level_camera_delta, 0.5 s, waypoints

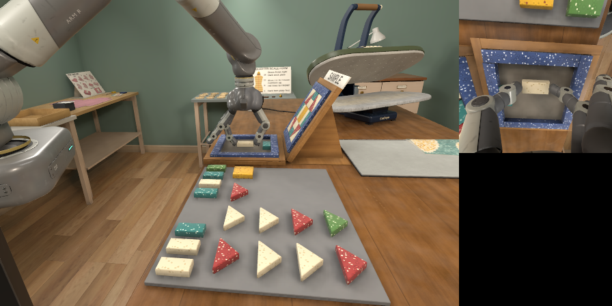R 43 282 851, 0 100 0, -99 0 13, 52, tips 0 -38 176, 30 117 164, 0 37 178, -30 111 167. Base. Camera 340, -1 36 93, 100 4 0

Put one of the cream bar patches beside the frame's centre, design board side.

R500509500500500500485t500502499i500501498m500496499r500501498 B500500500
